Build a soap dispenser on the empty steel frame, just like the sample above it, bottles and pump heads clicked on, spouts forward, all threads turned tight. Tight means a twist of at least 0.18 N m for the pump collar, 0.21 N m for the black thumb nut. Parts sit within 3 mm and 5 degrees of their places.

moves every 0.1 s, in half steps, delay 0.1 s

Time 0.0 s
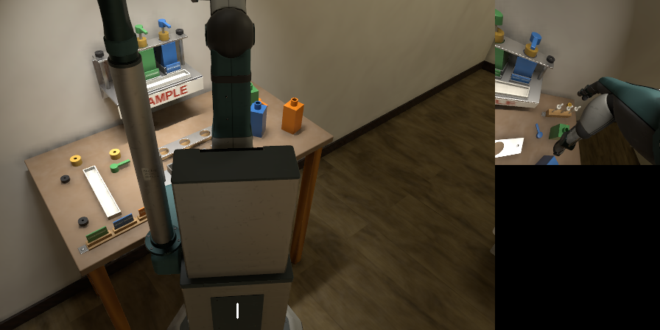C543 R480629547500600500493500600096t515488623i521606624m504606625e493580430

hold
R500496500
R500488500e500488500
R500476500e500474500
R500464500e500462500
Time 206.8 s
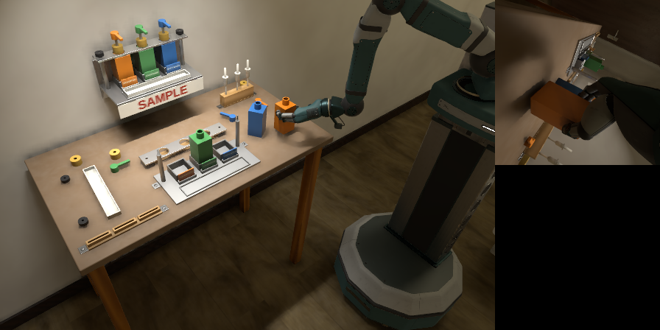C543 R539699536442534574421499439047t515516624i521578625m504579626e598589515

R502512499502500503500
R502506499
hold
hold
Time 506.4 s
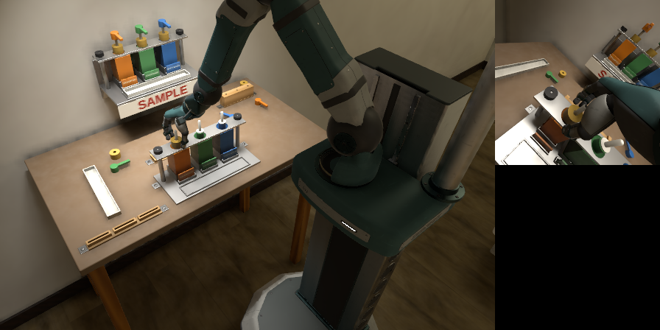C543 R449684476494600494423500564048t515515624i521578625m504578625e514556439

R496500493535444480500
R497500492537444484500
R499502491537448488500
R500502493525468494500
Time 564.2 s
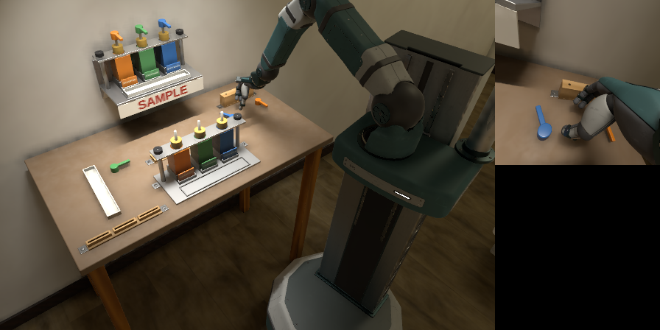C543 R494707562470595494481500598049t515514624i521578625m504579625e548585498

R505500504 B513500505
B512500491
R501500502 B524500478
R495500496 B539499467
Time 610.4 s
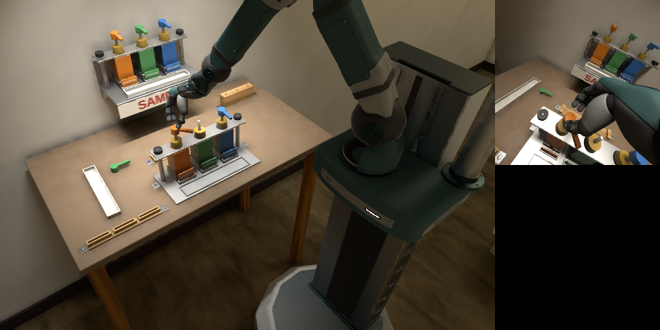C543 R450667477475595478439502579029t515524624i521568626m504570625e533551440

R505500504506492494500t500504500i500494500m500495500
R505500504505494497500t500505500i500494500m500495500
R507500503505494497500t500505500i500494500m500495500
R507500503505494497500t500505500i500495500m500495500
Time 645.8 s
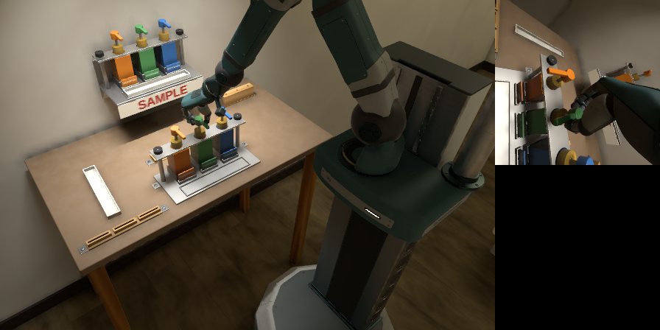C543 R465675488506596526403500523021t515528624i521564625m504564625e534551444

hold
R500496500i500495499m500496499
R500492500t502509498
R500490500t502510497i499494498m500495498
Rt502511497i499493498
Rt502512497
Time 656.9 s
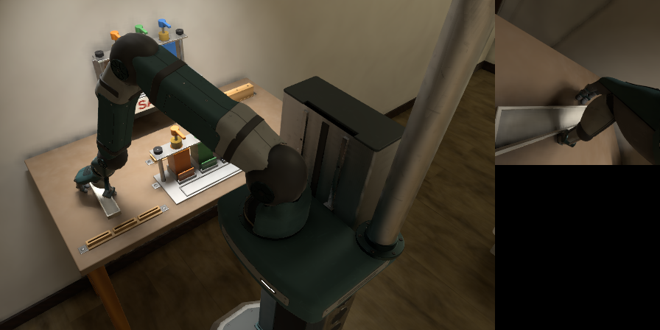C543 R389717453505596529402500518077t515501625i521593626m504593625e449587415

R499500506477530505500
R499500506477532508500t500502500i500498500m500498500
R502500506478534510500t500508501i500495501m500497500
R502502506479534511500t500513501i500492501m500495500
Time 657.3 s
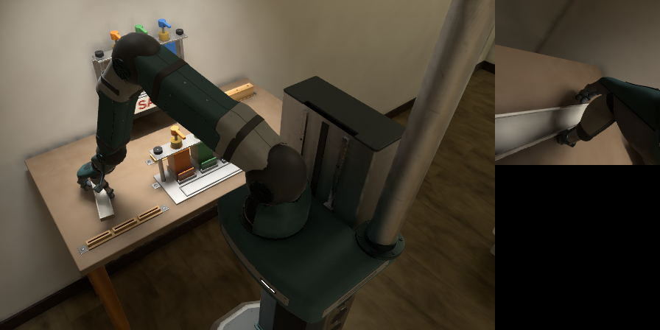C543 R388717454505599511408500540075t515502625i521592626m504592625e450587416

R502500506480532510500t500509500i500494500
R503500505481532512500t500504500i500497500
R503500505483532514500t501500499i500500499m500498500
R503498505482534516500i500500499m500497500
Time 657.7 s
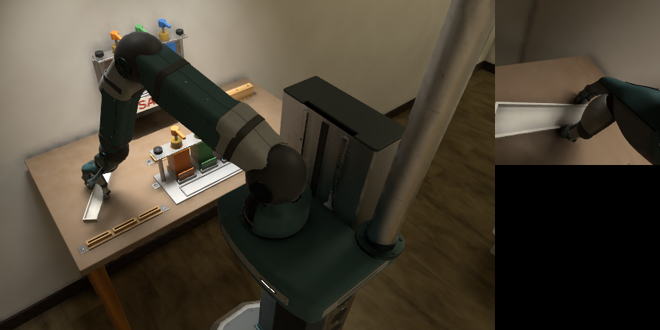C543 R388717454497600496421500561061t515511625i521585626m504589625e451587418

R505498504482534516500t500495500i500504500m500503500
R505500504483532518500t500494500i500505500
R506500506484532520500i500505500
R506500506485532521500t500496500m500502500
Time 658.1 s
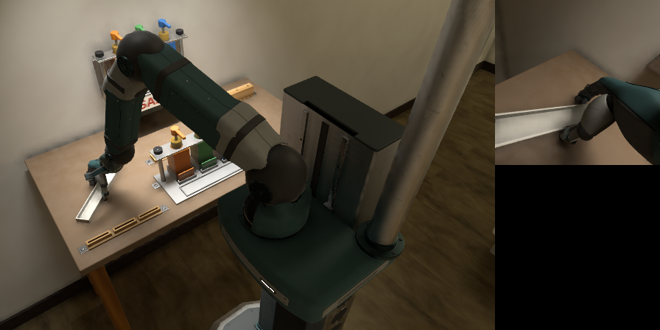C543 R389716455481597486439500579069t515506625i521589626m504590625e451587419

R505500504485530521500
R504500500490518514500i500501500m500501500
R502502499
R499502498503492493500
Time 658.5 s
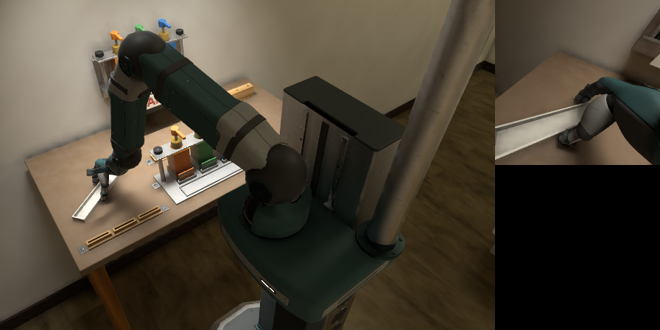C543 R389716455467593482453500588074t515502625i521591626m505592625e452588420

R497502499509484487500t501501500
R497502499505486490500t500498500i500501500
R497500499501494494500m500501501
hold
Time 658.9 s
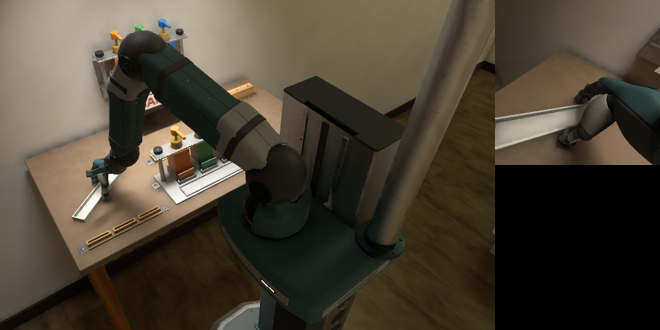C543 R389716455474595484446500584075t515502625i521592626m504592625e452588420

Rm499502501
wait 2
R496504498507488493500t500502500i500496500m500496500
R495504496514474484500m500495500
R495504496519466481500i500496500
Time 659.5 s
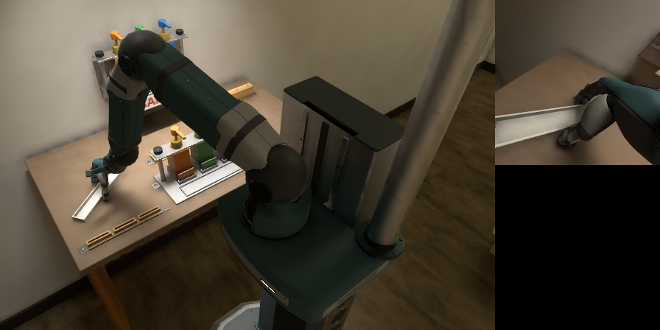C543 R389716455477596485443499582076t515501625i521592626m504591626e452587419

R494504494520464480500t500502500i500496500m500495500
R496504493521462482500i500496500m500495500
R497504492523462483500t500502500i500496500m500495500
R497502492525462487500i500496500m500495500
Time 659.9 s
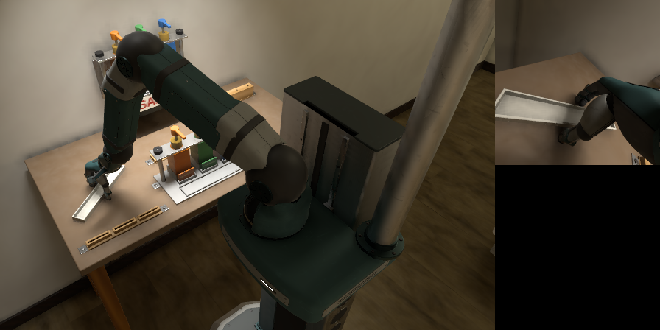C543 R389717455493600496423498564068t515503625i521586626m504585625e451588418

R498502494526464488500t499502500i500495500m500495500
R500504496525466491500i500495500m500495500
R500504496522470493500t498503500i500495500m500495500
R501504494518476495500i500495500m500495500
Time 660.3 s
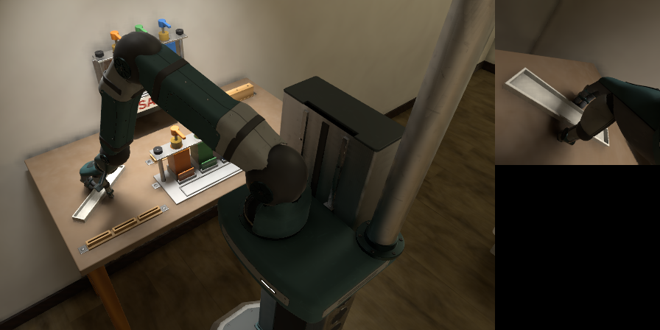C543 R389717454502599513409496541061t517504625i521580626m504579625e450587417

R501506494517480496500i500495500m500495500
Rt498503500i500495500m500495500
Rt498503500i500494500m500495500
R498504501501500502500t498504500i500494500m500495500
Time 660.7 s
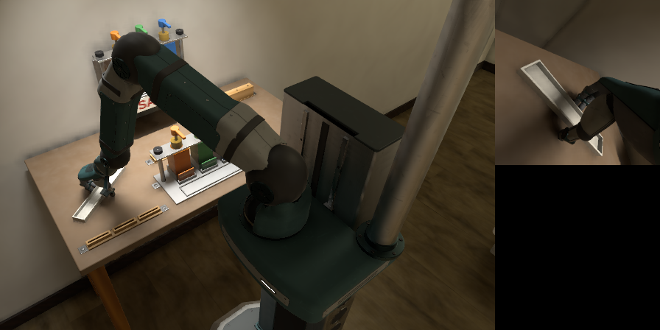C543 R389716454503597524404496527053t517506625i521574626m504573625e450587416

Ri500494500m500495500
Rt499504500i500494500m500495500
R499504498t500505500i500494500m500494500
R499504498501500502500i500494500m500494500
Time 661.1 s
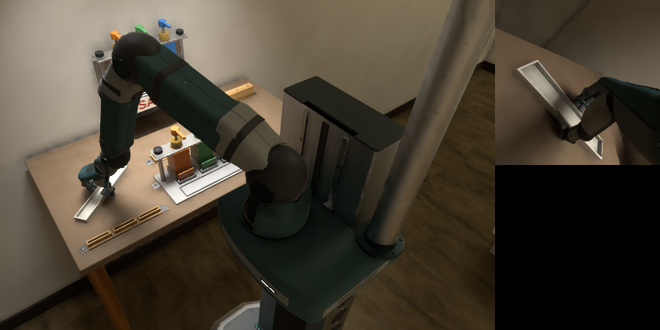C543 R390717454503597524404496527045t515508625i521567626m504567626e450587416

Rt500505500i500494500m500494500
Rt500507500i500494500m500494500
Rt500502500m500499500
R502500499t501508499i500496498m500498498
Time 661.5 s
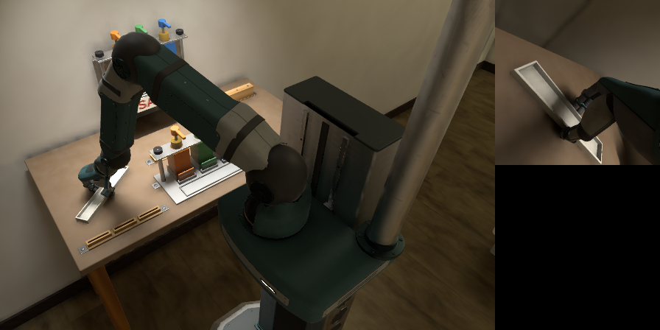C543 R389717454503597525404496526037t515509625i521561626m504561626e450587416

R513478491t501515499i500493497m500497498
R527456483t501520498i499490496m501495497
R552458467501500502500t501513499i499493497m500496498
R572478454t501513499i499492497
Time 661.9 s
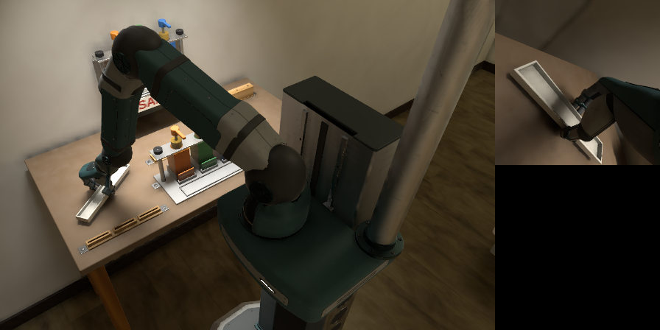C543 R392712452502597525404495526035t515510625i521560626m504561625e452582415

R582490450501500502500t501515498i500491497m500495498
R582492450t501517498i500490497
R584492449
R584492449500500500500i499489496
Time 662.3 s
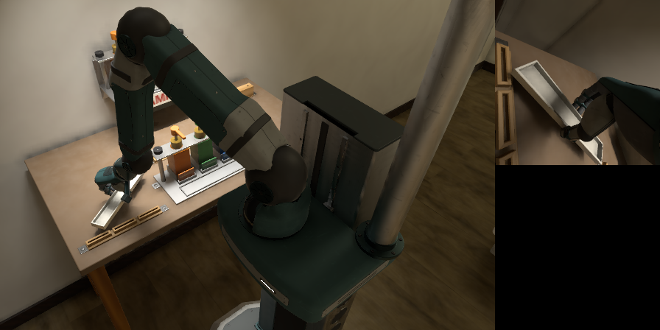C543 R409708442501597526404494526035t515511624i521561625m504561625e456573412

R582496450
R579498452
R575498461500502500500
R568498476500504500500
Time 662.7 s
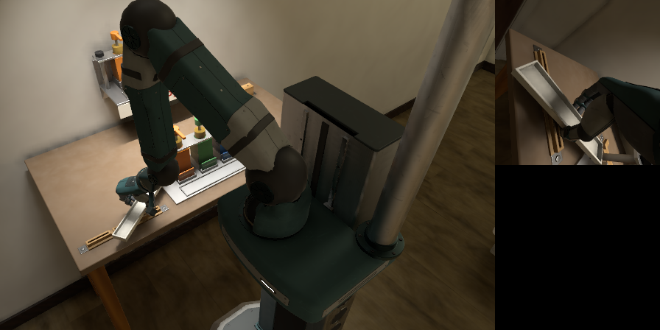C543 R426707431500597526404493526035t515511624i520560625m504561625e459569410

R563500502500510500500
R558500527499516498500
R547500541499518498500
R536498546500518500500
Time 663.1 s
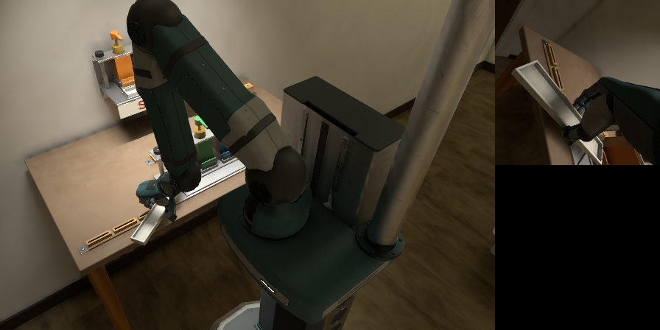C543 R440707430502597526406493533035t515511624i520560625m504561625e462569414

R532498546500516500500
R531498544502516499500
R532498543502516499500
R534498542502516499500t500517498
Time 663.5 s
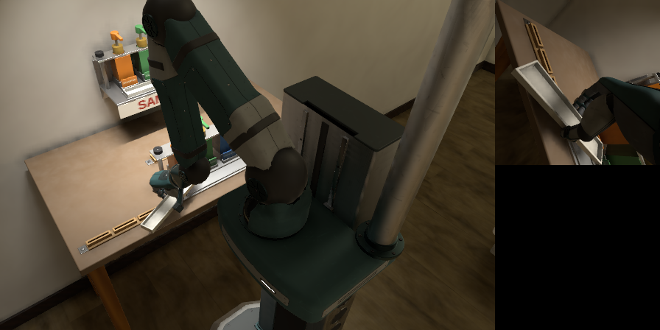C543 R447707439505597526411493545035t515511624i520560625m504561625e467569420

R535498539502516499500
R535498539500516500500
R536498538500516500500
R538498537502514499500
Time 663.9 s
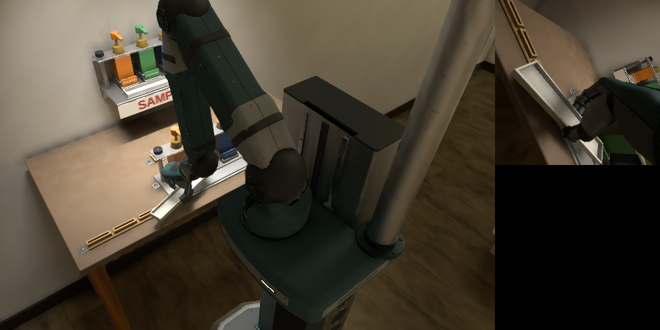C543 R454706447508597525417493555035t515511624i520560625m504561625e473568425

R539498535502514499500
R540498534502514499500
R540498534501516502500
R542498532501516502500
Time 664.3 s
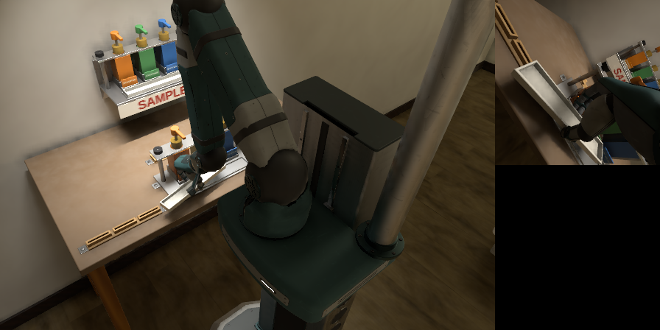C543 R462706455511596525423492563035t515511624i520560625m504561625e479568430

R544498531502514499500
R544498531502514499500
R543498530500516500500
R544498529500514500500
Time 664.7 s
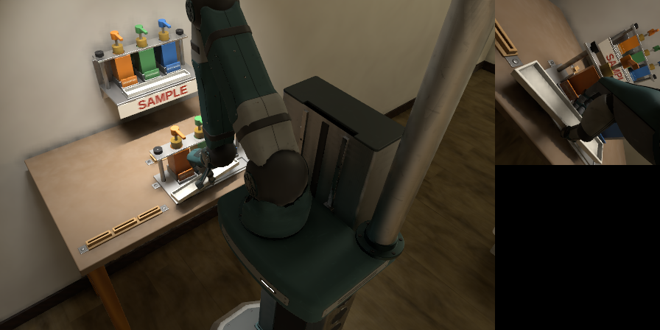C543 R471706461513596524431492571035t515511624i520560625m504561625e486568433

R544502524502514499500
R539506520500512500500
R525510513500508500500
R512512507
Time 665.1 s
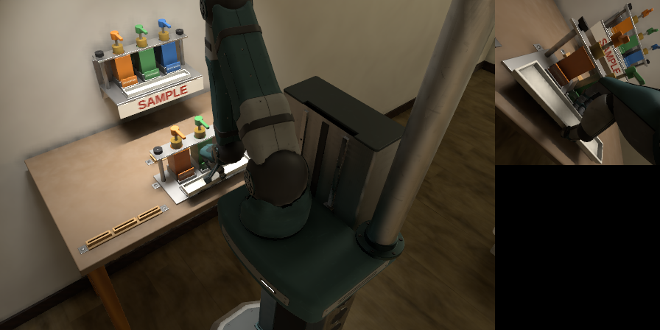C543 R480706466515596522438491578035t515511624i520560625m504561625e492569436

R504510502
hold
hold
hold
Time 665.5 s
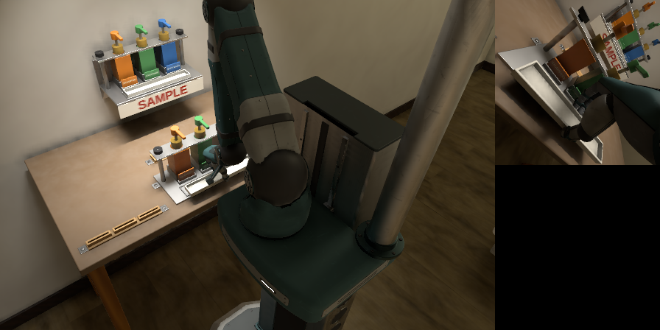C543 R481708467516596522440491579035t515511624i520560625m504561625e492571438

R500500500
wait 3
R492510510499498498500
R486520519499496498500
R486520516
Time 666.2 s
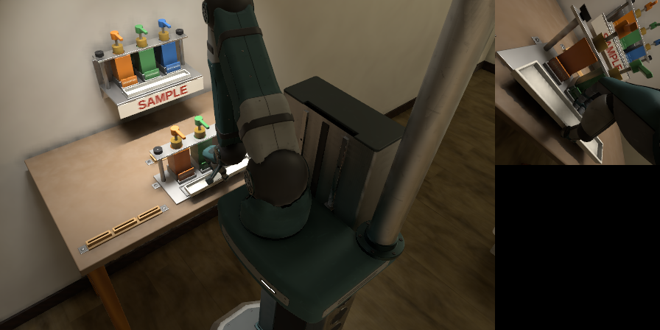C543 R480710469516596522439492579035t515511624i520560625m504561625e492572439

R494516509
Rt499512499i500493498m500497499
R500502500
hold
